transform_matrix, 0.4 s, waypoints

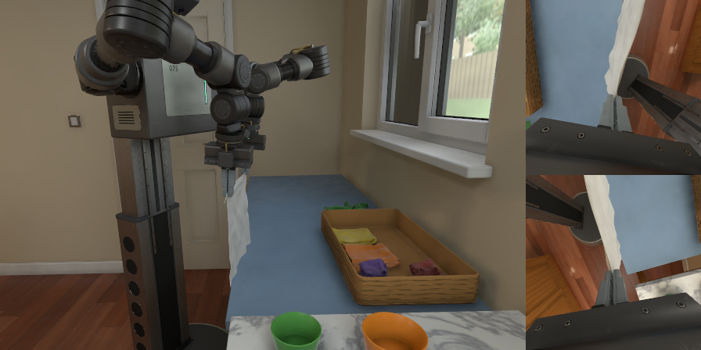R 397 -172 1080, -13 6 -99, 91 39 -10, 2. L 302 54 1080, -5 -13 -99, -92 -39 10, 2. Base. Camera 868 -801 1299, -49 84 -22, 87 50 -2
right matrix: -0.384 0.914 -0.132 0.397 0.917 0.394 0.059 -0.172 0.106 -0.098 -0.989 1.080; gripper: 0.002
left matrix: 0.400 -0.915 -0.049 0.302 -0.911 -0.392 -0.129 0.054 0.099 0.097 -0.990 1.080; gripper: 0.002
base: 0.000 0.000 0.000

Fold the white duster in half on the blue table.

right matrix: -0.385 0.914 -0.132 0.397 0.917 0.394 0.058 -0.172 0.105 -0.099 -0.990 1.080; gripper: 0.000
left matrix: 0.401 -0.915 -0.050 0.302 -0.911 -0.392 -0.128 0.054 0.098 0.097 -0.990 1.080; gripper: 0.000
